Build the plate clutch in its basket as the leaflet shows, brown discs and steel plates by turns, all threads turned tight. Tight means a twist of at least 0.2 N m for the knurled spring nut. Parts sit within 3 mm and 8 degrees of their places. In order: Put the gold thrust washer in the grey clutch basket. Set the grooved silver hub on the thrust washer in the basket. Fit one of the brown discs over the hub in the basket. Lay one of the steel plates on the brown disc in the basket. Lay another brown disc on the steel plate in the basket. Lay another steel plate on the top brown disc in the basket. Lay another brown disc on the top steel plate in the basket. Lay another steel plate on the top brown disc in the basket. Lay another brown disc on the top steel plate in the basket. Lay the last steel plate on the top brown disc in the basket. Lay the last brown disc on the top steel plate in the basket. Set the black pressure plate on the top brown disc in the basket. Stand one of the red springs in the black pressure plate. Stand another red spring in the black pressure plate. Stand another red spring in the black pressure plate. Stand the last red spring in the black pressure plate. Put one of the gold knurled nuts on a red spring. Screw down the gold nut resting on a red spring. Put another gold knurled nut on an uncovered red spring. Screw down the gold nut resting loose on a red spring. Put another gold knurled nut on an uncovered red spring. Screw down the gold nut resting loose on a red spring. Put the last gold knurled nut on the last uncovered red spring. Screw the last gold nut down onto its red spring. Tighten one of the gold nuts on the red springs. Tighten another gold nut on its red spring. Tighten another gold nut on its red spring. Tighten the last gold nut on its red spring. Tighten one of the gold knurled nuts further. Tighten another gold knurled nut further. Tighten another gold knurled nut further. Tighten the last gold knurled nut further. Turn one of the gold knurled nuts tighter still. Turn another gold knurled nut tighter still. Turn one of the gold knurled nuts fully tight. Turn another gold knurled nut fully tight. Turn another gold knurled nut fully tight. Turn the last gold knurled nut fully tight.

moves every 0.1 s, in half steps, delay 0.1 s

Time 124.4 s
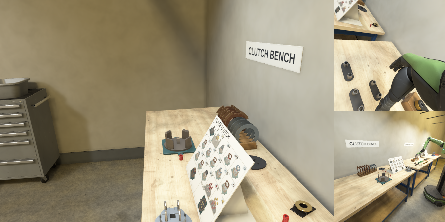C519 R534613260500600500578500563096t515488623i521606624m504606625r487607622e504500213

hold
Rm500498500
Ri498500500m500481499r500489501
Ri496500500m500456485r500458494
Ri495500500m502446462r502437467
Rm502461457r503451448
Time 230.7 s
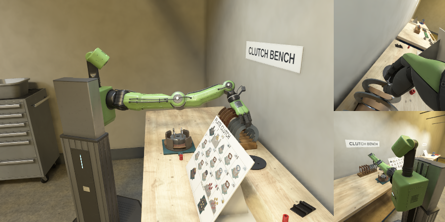C519 R602627552526597503514500401013t515533624i523561626m507561626r490540566e513598579

R500504502
hold
Rt500504500i500495500m500495500
Ri500494500m500494500
Rt500504500i500494499m500494499
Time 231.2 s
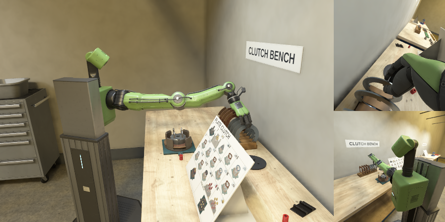C519 R602629552525597503514500401011t515534624i524560626m507560626r490540566e513598579

Rt500504500i500494499m500494499
Rt500504500i500495500m500495500
Rt500504498i500499499m499498499
Rt501516494i498494497m499494496r500501498
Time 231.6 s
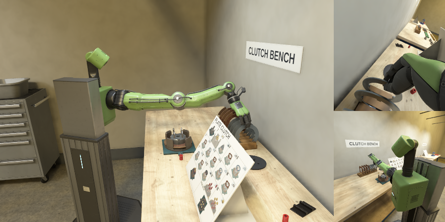C519 R602629552525597503514500401000t515538625i524553626m507553626r490540566e513598579

Rt503527487i497489494m498489492r500500497
Rt504529486i497487494m499487492r500500497
R498498500i497486494m499487493r500500497
Rr500500497
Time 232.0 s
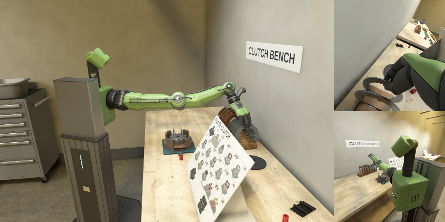C519 R602629552525597503514500401000t515540623i524553625m506552624r490540563e513598579

Rr500500497
Rr500500497
hold
Rr500501497
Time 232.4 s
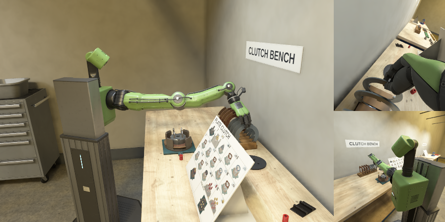C519 R602629552525597503514500401000t515540624i524552625m505552625r490540559e513598579

hold
hold
Rr500501499
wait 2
R494482501
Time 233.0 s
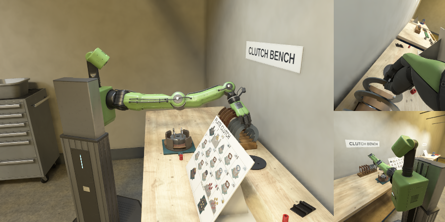C519 R602629552525597503514500401000t515540624i524552625m505552625r490542556e513598579

R490466500500502498500
R490452498501504496500
R490446498501502494500
R490434500501500492500i495486493r500501500
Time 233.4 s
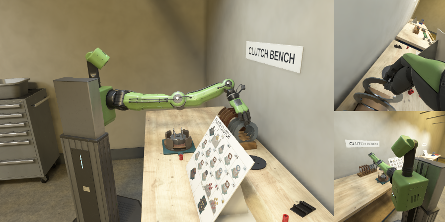C519 R601623552527596503513499401000t515540624i524552625m505552625r490542556e512597578

R490424500502500488500
R486412498500498486500
R483402495499496484500
R481394493495492483500
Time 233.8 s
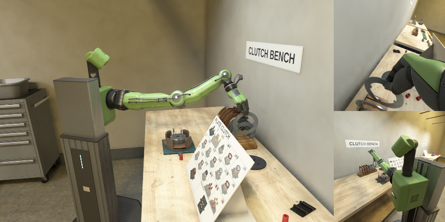C519 R599608552534594504513499401000t515540623i518553625m505551624r490543556e511595574

R481390493489486482500t503527487
R483388493483482479500
R485388495479478478500
R488388502473474477500
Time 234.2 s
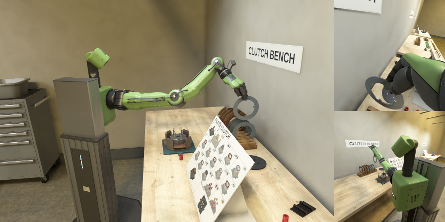C519 R596585550546589500521490403000t515540623i518553625m505551624r490543556e510591569

R489388506467472476500
R492390515461472476500t502527487i502484493m500489494
R493390519457470475500
R493392529454470474500
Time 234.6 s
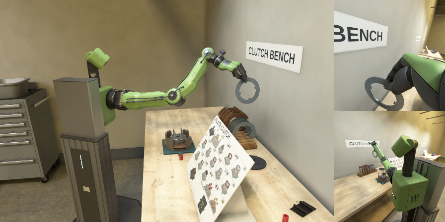C519 R594562551560579492535464414000t515540623i520553625m504551624r490543556e508589564

R494394536452470474500t501528487i495487494m503488493
R495398544450470472500m504487491
R496400550448472469500
R495404558446474469500
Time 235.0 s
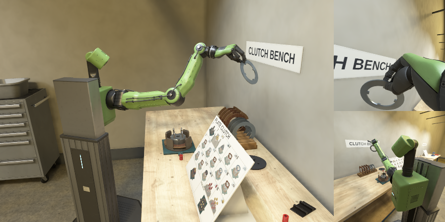C519 R594540558576562482542431441000t513540623i524552625m504553625r490543556e507587562

R492410564447476467500t504527487i497486493m502486492
R491416571449476465500
R488420575449478463500
R485426581449478461500
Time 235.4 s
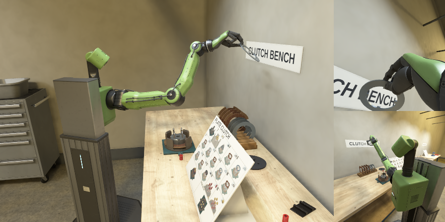C519 R593520570591535478531407480000t513540623i525552625m504553625r490543556e507588563

R482434584450480459500
R477440590452482456500
R473448591455482454500t504526487i494485493m501484491
R469456594457484451500
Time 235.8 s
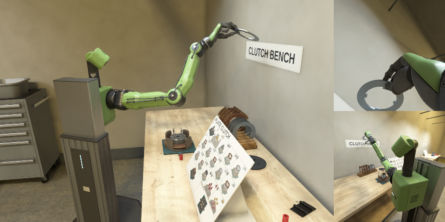C519 R590505588599502485504402517000t513541623i525552625m504553626r490543556e509590566

R464468596458484449500
R462480597460484447500
R458494597462486445500
R454508596467488444500t501524489m500487492
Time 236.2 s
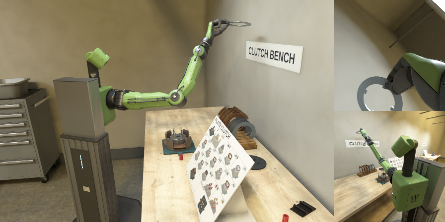C519 R583497609593464501468416544000t515542623i517555625m504551625r490543556e510593571

R452522594471488443500
R453538590473490443500t500524489m499488493
R454554584474492445500t499526488i502485493m497489494
R457566576478494448500
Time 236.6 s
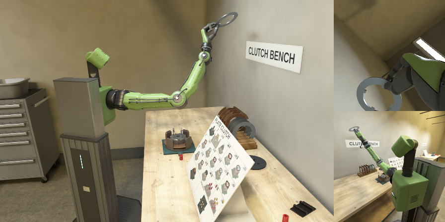C519 R572500629571433519436448556000t515540624i518553625m508552625r490543556e512597578

R461576569480494450500t499525488i500484492m499487492
R463586563481496454500m500484489
R467592555483498457500t502524489i494488494m499482489
R470596546484500459500
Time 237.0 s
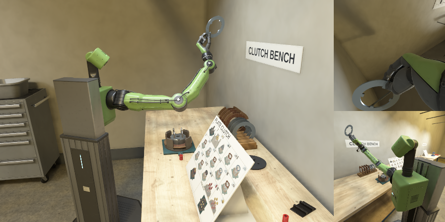C519 R563514645543416533421483559000t512541623i527550624m506555627r490543556e513602583

R471600540484500461500t504524489m498482489
R475602532484502461500
R475604528484502463500t506524488
R476604522484502463500
